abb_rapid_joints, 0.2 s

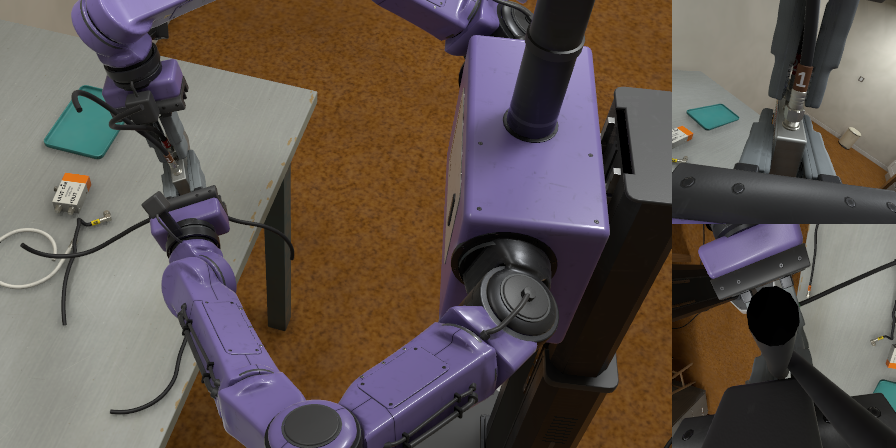R joints 123 2 65 55 6 -122 -9, 514 13 1153, -26 8 -96, 96 16 -25, 16. L joints 107 53 59 117 70 -26 49, 506 4 1109, 32 -95 0, -91 -30 27, 24. Torso joints 764. Camera 231 833 2049, 4 -63 -78, -99 -11 4
T_ROB_R: MoveAbsJ [122.7,2.0,64.7,55.3,6.3,-122.0,-8.7], vmax, fine, tool0;
T_ROB_R: g_MoveTo 15.8;
T_ROB_L: MoveAbsJ [107.0,52.8,58.9,116.8,69.6,-26.4,49.0], vmax, fine, tool0;
T_ROB_L: g_MoveTo 24.0;
Set_torso [764.3];

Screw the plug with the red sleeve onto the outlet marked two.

T_ROB_R: MoveAbsJ [116.8,-1.7,70.3,45.7,12.0,-137.6,-25.4], vmax, fine, tool0;
T_ROB_R: g_MoveTo 26.8;
T_ROB_L: MoveAbsJ [107.3,52.8,58.8,116.9,69.4,-26.2,49.0], vmax, fine, tool0;
T_ROB_L: g_MoveTo 0.4;
